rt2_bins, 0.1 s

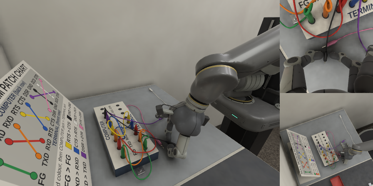R 564 176 832, 25 -17 -95, -29 -95 9, 17, tips 0 -21 158, 30 125 157, 0 19 160, -30 124 157. Base. Camera 766 480 1213, -26 -85 -46, -96 29 1

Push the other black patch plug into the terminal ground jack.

0 128 128 128 128 128 128 228 128 130 128 128 128 128 128 126 128 128 128 128 128 128 128
